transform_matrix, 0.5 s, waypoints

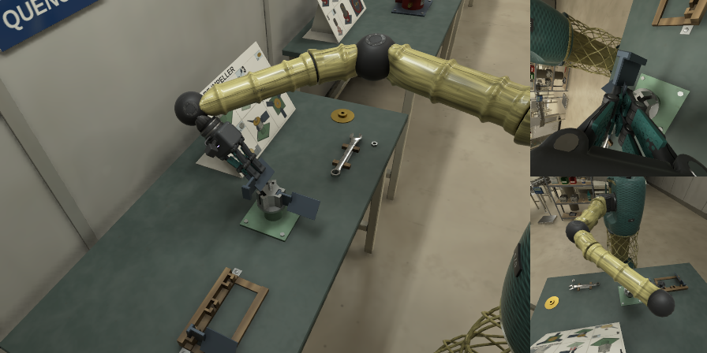R 793 -163 202, -72 9 -69, 69 -6 -72, 3. Camera 427 544 949, 31 -65 -69, -93 -35 -8
matrix: 0.112 0.689 -0.716 0.793 0.994 -0.064 0.093 -0.163 0.018 -0.722 -0.692 0.202; gripper: 0.003

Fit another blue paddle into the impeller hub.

matrix: -0.352 0.658 -0.666 0.813 0.936 0.254 -0.244 -0.263 0.009 -0.709 -0.705 0.185; gripper: 0.000
